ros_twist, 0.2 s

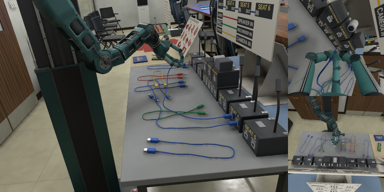R -125 529 177, 25 74 -63, 92 3 39, 4, tips 0 -15 151, 0 0 144, -13 7 151. Base. Camera 854 112 508, -88 19 -43, 26 96 -10

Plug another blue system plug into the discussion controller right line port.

twist: {linear: {x: 0.096, y: 0.047, z: -0.195}, angular: {x: -0.01, y: -0.03, z: 0.23}}
gripper: {position: 0.017}
thumb: {thumb_x: 0.000, thumb_y: 0.000, thumb_z: 0.000}
index: {index_x: 0.004, index_y: 0.004, index_z: 0.005}
middle: {middle_x: 0.000, middle_y: 0.000, middle_z: -0.005}
cmd_vel: {linear: {x: 0.000, y: 0.000}, angular: {z: 0.00}}
